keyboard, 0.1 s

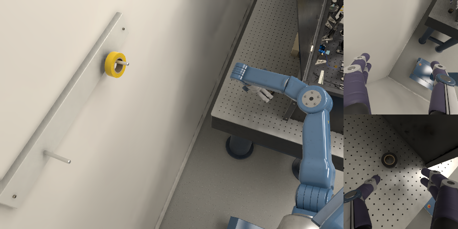R 314 1190 746, 54 83 13, 45 -15 -88, 88, tips 0 -53 145, 12 51 147, -12 52 147. L -238 826 -52, -4 80 60, 100 1 6, 126, tips 0 75 145, 12 -74 147, -12 -74 147. Camera 1304, -9 88 47, 100 10 0

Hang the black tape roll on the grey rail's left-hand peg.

R> d9 f12 w11 i1 q3 l2
